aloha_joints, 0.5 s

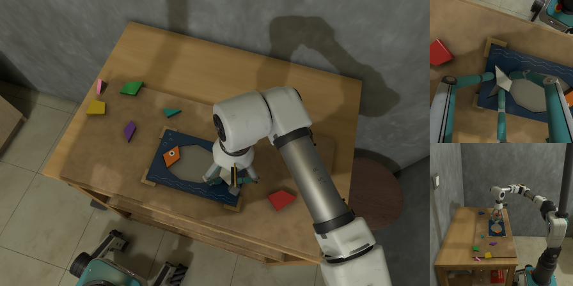R joints 107 60 -87 108 -85 97 143, 509 -242 37, 0 -1 -100, 8 100 -1, 37, tips 0 -24 199, 22 13 199, -21 13 199. Torso joints 199. Base. Camera 292 -288 734, 37 15 -92, 44 -90 3
[1.873, 1.053, -1.520, 1.890, -1.490, 1.696, 2.498, 0.21, 0.000, -0.024, 0.199, 0.022, 0.013, 0.199, -0.021, 0.013, 0.199, 0.199, 0.000, 0.000, 0.000]

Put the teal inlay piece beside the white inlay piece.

[1.896, 1.034, -1.503, 1.876, -1.467, 1.727, 2.463, 0.22, 0.000, -0.026, 0.199, 0.022, 0.013, 0.199, -0.022, 0.013, 0.199, 0.199, 0.000, 0.000, 0.000]
